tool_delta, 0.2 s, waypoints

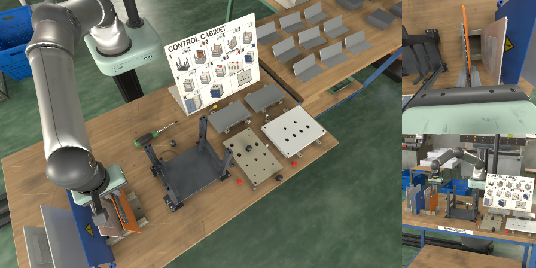R -235 580 119, -1 100 -1, -85 -2 -52, 8. Base. Camera 750, 2 88 47, 100 -2 0

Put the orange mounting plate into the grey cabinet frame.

R502479440500500546492 B500499500
